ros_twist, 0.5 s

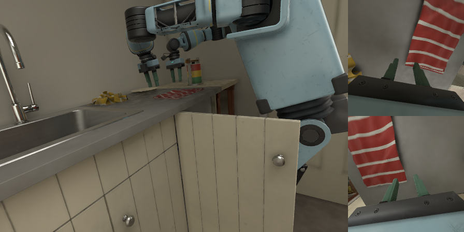R 544 -143 979, -7 10 -99, 100 -6 -8, 40. L 557 75 982, -8 -11 -99, -100 5 7, 40. Base. Camera -70 836 1064, 54 -80 -26, -84 -53 -12

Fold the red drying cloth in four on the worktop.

right_twist: {linear: {x: 0.000, y: 0.002, z: 0.005}, angular: {x: 0.01, y: -0.01, z: 0.07}}
right_gripper: {position: 0.043}
left_twist: {linear: {x: -0.011, y: -0.002, z: 0.005}, angular: {x: 0.00, y: -0.02, z: 0.05}}
left_gripper: {position: 0.043}
cmd_vel: {linear: {x: 0.000, y: 0.000}, angular: {z: 0.000}}
